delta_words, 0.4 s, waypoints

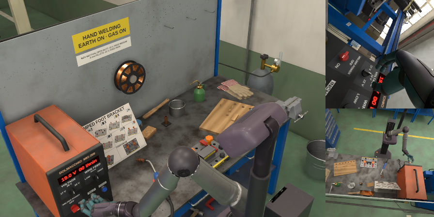R -350 1080 922, -66 0 75, -75 0 -66, 32, tips 15 23 125, 24 70 125, 6 70 125, -10 40 66, -22 40 59. Base. Camera 1332, -3 57 82, 100 5 0

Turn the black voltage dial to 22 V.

R left 64 down 6 away 30 ccw 1 close 1t500500500i500500500m500500500r500500500l500500500 B500500500
